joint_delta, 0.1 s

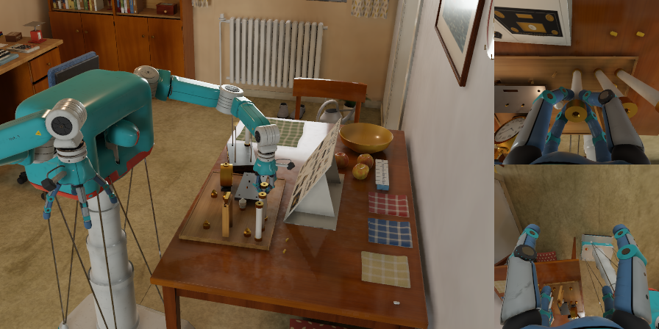R joints 87 101 -59 99 112 -111 -115, 360 -483 1209, -1 0 -100, -76 65 1, 126, tips 0 -73 123, 72 0 123, 0 72 123, -72 0 123. L joints 66 43 -64 78 -103 87 12, 533 238 895, -1 0 -100, 84 -54 -1, 15, tips 0 14 123, 14 0 123, 0 -15 122, -14 0 122. Torso joints 477. Base. Camera 1064 -1227 1847, -33 81 -48, 92 39 2

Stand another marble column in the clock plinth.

R500500500500500500500500 L526517513519522532508485t500488494i482500490m500516491r517500490
